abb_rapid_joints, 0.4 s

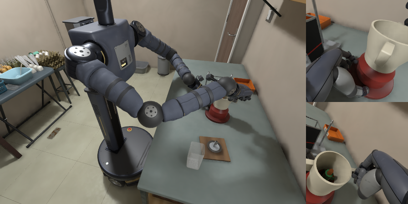R joints 66 11 -61 65 66 -44 -10, 691 67 967, 21 26 -94, 59 74 33, 0, tips 21 44 80, 18 45 124, 6 44 75, -10 40 66, -22 39 60. L joints 41 42 -68 103 2 -56 129, 606 133 845, 45 -55 -70, -78 -62 -1, 47, tips 17 -4 124, 17 -88 126, 6 -44 67, -10 -41 60, -21 -40 54. Torso joints 694. Base. Camera 518 -604 1428, -29 71 -64, 93 37 -2
T_ROB_R: MoveAbsJ [66.2,11.4,-60.8,65.1,66.5,-44.4,-9.7], vmax, fine, tool0;
T_ROB_R: g_MoveTo 0.0;
T_ROB_R: Set_thumb [20.9,43.8,80.3];
T_ROB_R: Set_index [17.7,45.1,123.5];
T_ROB_R: Set_middle [6.4,43.7,74.8];
T_ROB_R: Set_ring [-9.9,40.1,65.8];
T_ROB_R: Set_little [-22.3,38.7,59.9];
T_ROB_L: MoveAbsJ [41.5,41.6,-68.0,103.4,1.8,-56.0,129.1], vmax, fine, tool0;
T_ROB_L: g_MoveTo 47.1;
T_ROB_L: Set_thumb [17.5,-3.9,124.3];
T_ROB_L: Set_index [16.6,-87.9,125.8];
T_ROB_L: Set_middle [6.2,-44.0,67.4];
T_ROB_L: Set_ring [-9.8,-41.3,59.9];
T_ROB_L: Set_little [-21.4,-40.2,54.0];
Set_torso [694.2];
Set_base [0.0,0.0,0.0];

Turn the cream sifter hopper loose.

T_ROB_R: MoveAbsJ [67.3,3.6,-65.1,64.1,57.3,-43.0,2.1], vmax, fine, tool0;
T_ROB_R: Set_thumb [21.5,44.1,80.7];
T_ROB_R: Set_index [17.3,48.4,124.3];
T_ROB_R: Set_middle [6.4,43.7,74.7];
T_ROB_R: Set_ring [-9.8,40.1,65.7];
T_ROB_R: Set_little [-21.9,38.8,60.1];
T_ROB_L: MoveAbsJ [41.3,40.7,-68.3,102.1,1.6,-56.0,129.2], vmax, fine, tool0;
T_ROB_L: g_MoveTo 45.6;
T_ROB_L: Set_thumb [15.5,-5.4,124.3];
T_ROB_L: Set_index [15.6,-87.4,125.8];
T_ROB_L: Set_middle [6.2,-43.4,71.4];
T_ROB_L: Set_ring [-9.8,-40.8,63.6];
T_ROB_L: Set_little [-20.9,-39.6,57.0];
